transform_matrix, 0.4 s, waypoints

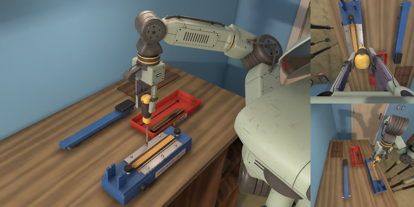R 580 138 239, 1 0 -100, 98 20 1, 31. Base. Camera -89 557 793, 68 -46 -57, -53 -85 4
matrix: -0.196 0.981 0.013 0.580 0.981 0.196 -0.003 0.138 -0.006 0.012 -1.000 0.239; gripper: 0.031
base: 0.000 0.000 0.000

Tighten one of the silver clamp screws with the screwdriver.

matrix: -0.264 0.965 0.000 0.579 0.965 0.264 0.002 0.138 0.002 0.000 -1.000 0.244; gripper: 0.022
